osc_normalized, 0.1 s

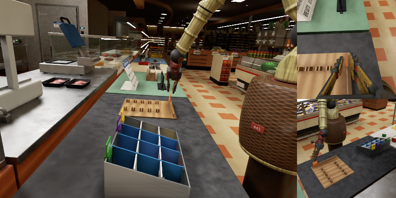R 252 -639 106, -21 -49 -85, -92 39 0, 22. Camera 901 475 425, -38 -88 -30, -92 38 6

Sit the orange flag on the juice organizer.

[-0.002, 0.001, -0.015, 0.000, 0.000, 0.000, 0.67]
